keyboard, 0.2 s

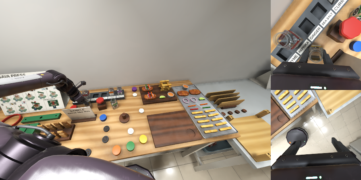R 581 351 33, 0 100 0, 94 0 -34, 110. L -383 559 435, 18 97 17, 70 0 -71, 43. Base. Head 20 44. Camera 620, 0 70 71, 100 0 0

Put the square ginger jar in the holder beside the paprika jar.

L> x6
